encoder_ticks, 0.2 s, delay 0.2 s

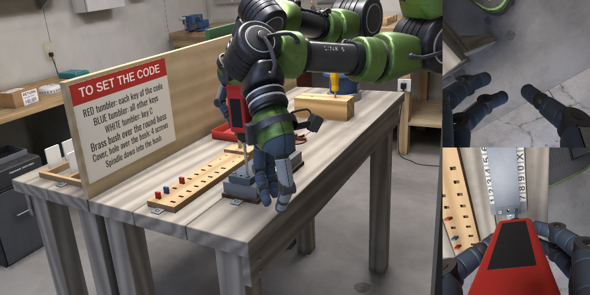R joints -57 14 91 -39 -94 -109, 397 144 189, -1 -1 -100, -94 35 1, 35, tips 0 -26 144, 12 25 146, -12 26 146. L joints 32 -14 115 -40 -97 -100, 290 437 151, 0 0 -100, -49 87 0, 24, tips 0 14 145, 12 -38 146, -12 -16 146. Torso joints 776. Base. Camera 197 1098 490, 24 -91 -34, -97 -22 -10
1399,2204,3084,1608,975,804,35,0,-26,144,12,25,146,-12,26,146,2414,1888,3361,1589,948,914,24,0,14,145,12,-38,146,-12,-16,146,776,0,0,2048

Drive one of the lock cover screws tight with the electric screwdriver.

1398,2201,3076,1606,979,816,20,0,17,119,12,-9,131,-12,-10,130,2414,1889,3360,1589,947,913,25,0,15,145,12,-38,147,-12,-17,146,775,0,0,2048
